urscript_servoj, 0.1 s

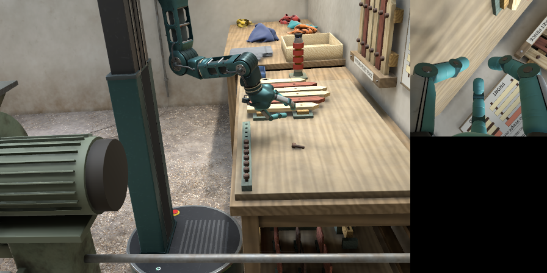R joints 31 -4 104 15 -92 -54, 452 -70 887, 75 37 -55, 51 21 83, 33, tips 0 -25 152, 21 12 152, -21 12 153. Torso joints 772. Base. Camera 347 -1400 1401, -13 90 -42, 99 11 -9
servoj([0.5400, -0.0728, 1.8135, 0.2568, -1.6014, -0.9490])
rq_move(199)
set_thumb([0.000, -0.025, 0.152])
set_index([0.021, 0.012, 0.152])
set_middle([-0.021, 0.012, 0.153])
set_torso([0.772])
set_base([0.000, 0.000, 0.0000])

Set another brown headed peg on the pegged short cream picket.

servoj([0.5974, -0.0747, 1.7835, 0.3554, -1.5985, -0.7642])
rq_move(198)
set_thumb([0.000, -0.025, 0.153])
set_index([0.021, 0.013, 0.152])
set_base([0.000, 0.000, 0.0005])
